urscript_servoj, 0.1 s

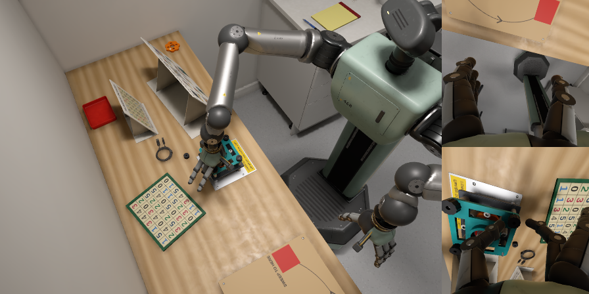R joints 110 34 -116 88 -74 15 132, 600 -226 123, 5 1 -100, 98 20 5, 36, tips 0 -28 145, 23 103 128, 0 26 147, -23 103 128. L joints 151 47 -132 120 -78 36 -118, 440 282 278, 0 0 -100, 0 -100 0, 126, tips 0 76 145, 23 -74 147, 0 -74 147, -23 -74 147. Torso joints 698. Base. Camera 888 263 1222, -29 -43 -86, -80 61 -4
servoj([1.9279, 0.5879, -2.0244, 1.5413, -1.2892, 0.2689, 2.3024]) # right
rq_move(182) # right
set_thumb([0.000, -0.028, 0.145]) # right
set_index([0.023, 0.103, 0.128]) # right
set_middle([0.000, 0.026, 0.147]) # right
set_ring([-0.023, 0.103, 0.128]) # right
servoj([2.6297, 0.8239, -2.3007, 2.0948, -1.3584, 0.6268, -2.0601]) # left
rq_move(0) # left
set_thumb([0.000, 0.076, 0.145]) # left
set_index([0.023, -0.074, 0.147]) # left
set_middle([0.000, -0.074, 0.147]) # left
set_ring([-0.023, -0.074, 0.147]) # left
set_torso([0.698])
set_base([0.000, 0.000, 0.0000])

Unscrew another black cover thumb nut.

servoj([1.9389, 0.5716, -2.0501, 1.5437, -1.2823, 0.2695, 2.7131]) # right
rq_move(181) # right
set_thumb([0.000, -0.029, 0.145]) # right
set_middle([0.000, 0.026, 0.146]) # right
servoj([2.6314, 0.8237, -2.3004, 2.0940, -1.3598, 0.6288, -2.0613]) # left
set_torso([0.697])
